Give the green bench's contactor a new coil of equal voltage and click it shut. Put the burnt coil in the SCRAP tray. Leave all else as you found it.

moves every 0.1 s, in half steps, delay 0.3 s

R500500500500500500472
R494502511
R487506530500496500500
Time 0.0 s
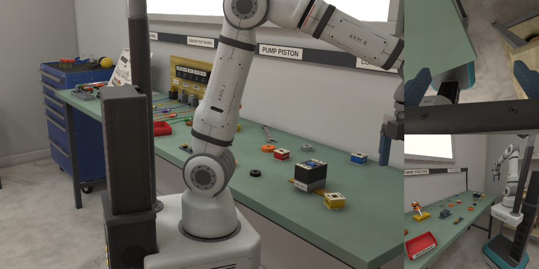C517 R610587463500600500528500404110e526498489

R479512556500494500500
R472518579500492500500
R466522595500490500500
R463524601500490500500
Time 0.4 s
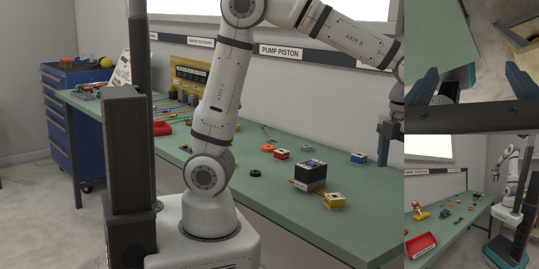C517 R608588467500600500530500405084e524498490

R463524601500490500500
R463524601500490500500
R463524601500490500500
R463524601502490499500
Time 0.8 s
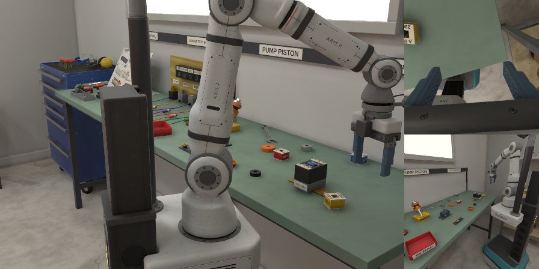C517 R601593488500600500536499407082e517497494

R463524601503488501500
R465524600503488501500
R465524600501490502500
R464524603501490502500
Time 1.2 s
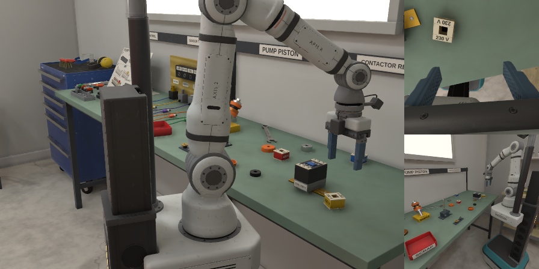C517 R593599510501600499543499410082e512496497

R465524600502490499500
R466522595502490499500
R472518577501492502500
R481514555501494502500
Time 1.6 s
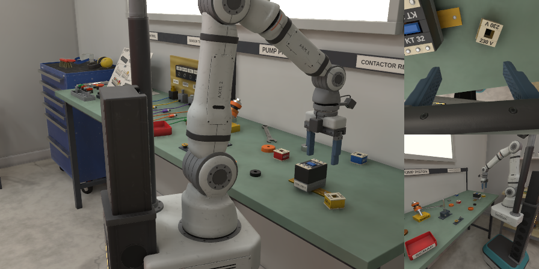C517 R585604532500600499550499414082e513496499

R492508530
R497502512
hold
hold
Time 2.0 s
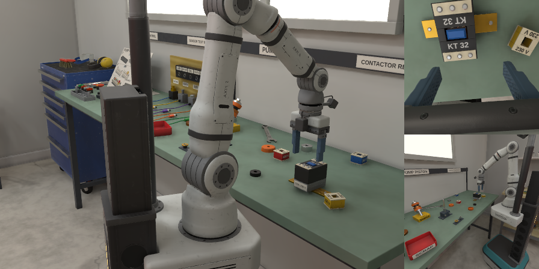C517 R580608547500600499555499417082e516497503

R503500501
R512508512
R523520527502498499500
R530534537
R527546536
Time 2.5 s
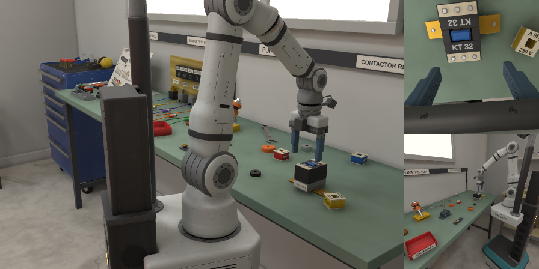C517 R580608548500600499555500416082e517497504

R517554523
R506558508
R500550500
R499538498
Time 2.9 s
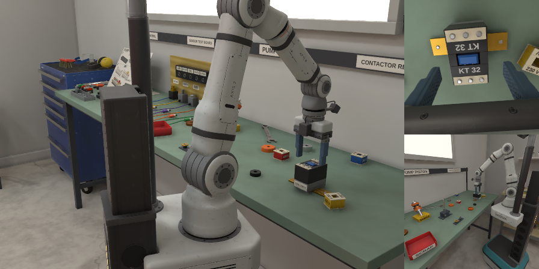C517 R585613554500600500556500417082e526500511

R499522498
hold
hold
R500498500500500500460
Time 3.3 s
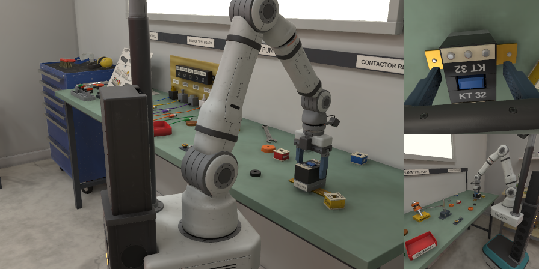C517 R587626556500600500556500417082e533502516

R500500500500500500460
R500500500500500500460
R498500501500500500460
R500500500500500500460
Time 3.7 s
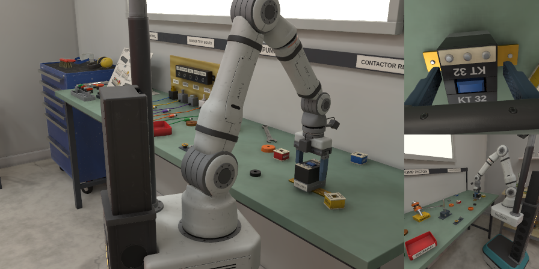C517 R587627556500600500556500417082e533502517

R500500500500500500460
R500500500500500500490
R500500500500500500490
R500500500500500500490
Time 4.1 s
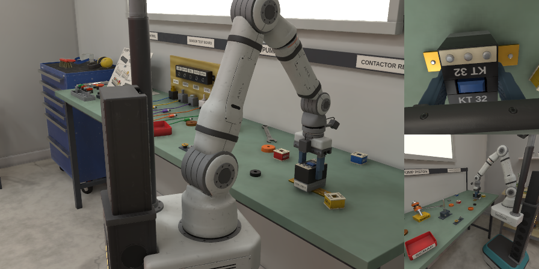C517 R586627556500600500556500417056e533502517

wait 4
R500486500
R500472500
R500456500
R500454500
R501440502
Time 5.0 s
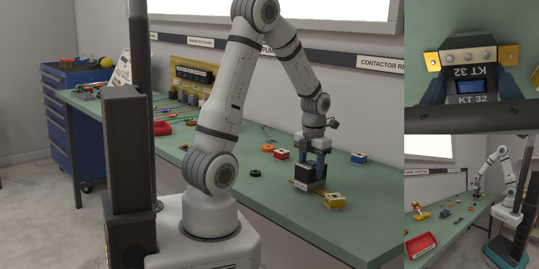C517 R587626556500600500556500417055e533502516

R496426506
R477444532
R458476561
R450508578
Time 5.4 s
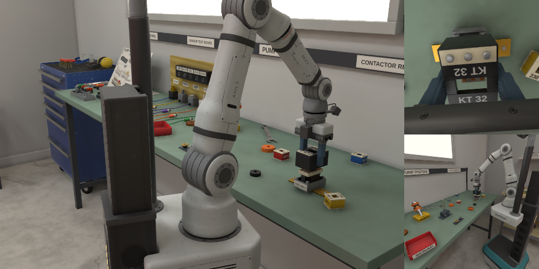C517 R586614556500600500556500417055e527500512

R449532576
R452552568
R458564561
R467574548
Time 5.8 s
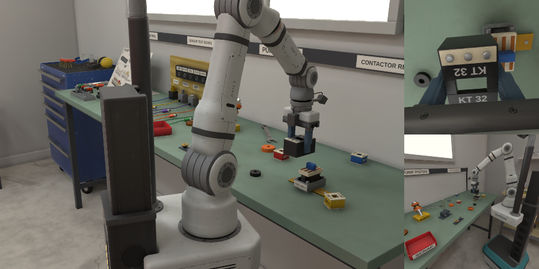C517 R578610569500600500556500417055e523499513

R476576533
R488564517
R495544504
R497528499
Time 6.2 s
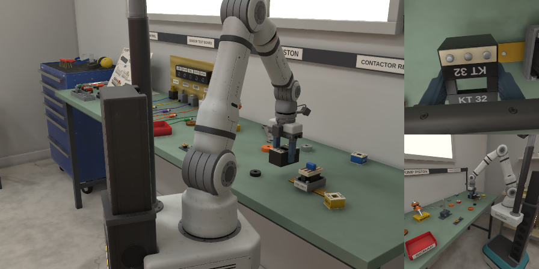C517 R569625581500600500556500417055e527503525

R499520498
R500512500
hold
hold
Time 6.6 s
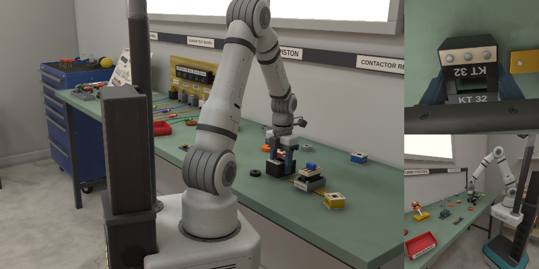C517 R568634583500600500556500417055e531506532

hold
hold
hold
hold
R500500500500500500526
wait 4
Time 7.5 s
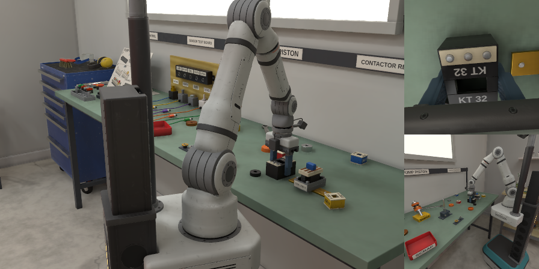C517 R568635583500600500556500417057e532507533

hold
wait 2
R500482500
R500460500
R501434497
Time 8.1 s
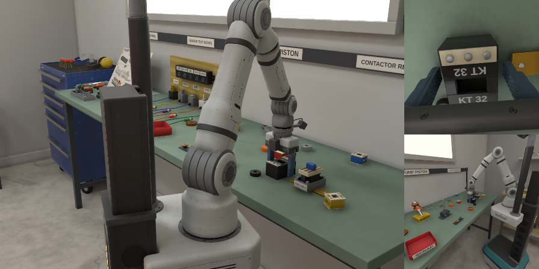C517 R568635583500600500556500417081e532507533

R504420494500500500484
R519424474
R536440448
R550460431
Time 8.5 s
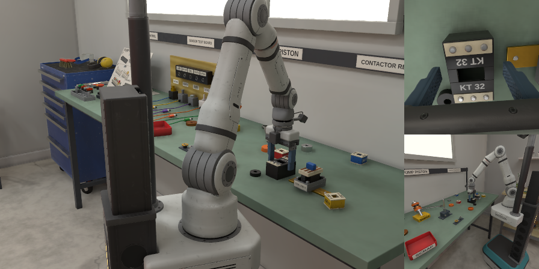C517 R568627583500600500556500417081e528504528

R553476423
R551486424
R547490430
R537496446
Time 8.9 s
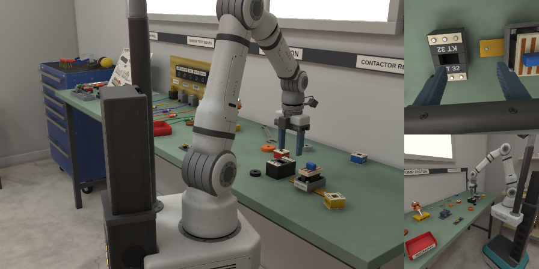C517 R575613573500600501556501417065e524500517

R524498465
R512498483
hold
hold
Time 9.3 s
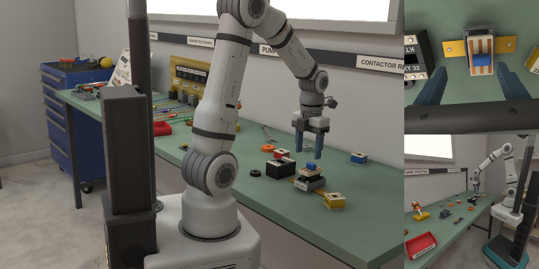C517 R585611558500600501556501417065e525499511

hold
R499516503
R499532503
R498544501
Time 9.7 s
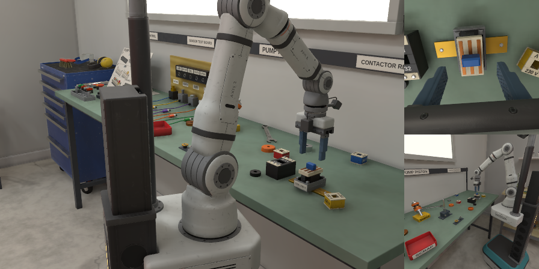C517 R587611556500600500556500417065e525499510

R500548500
R500542500
R500532500
R499516498
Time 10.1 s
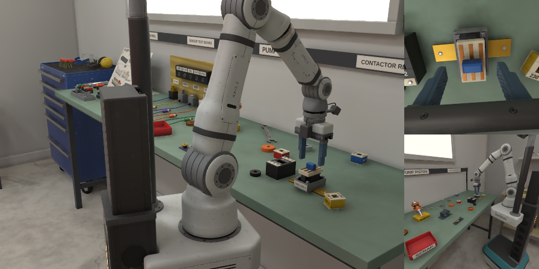C517 R586617556500600500556500417065e528500513

hold
hold
R501498502500500500460
R501500502498500501460
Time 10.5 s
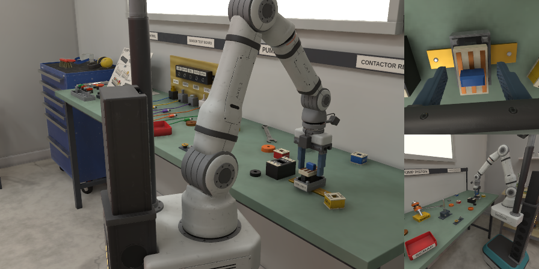C517 R586624556500600500556500417065e532502516

R500500500500500500460
R499500498500500500460
R499498498500500500460
R500500500500500500460
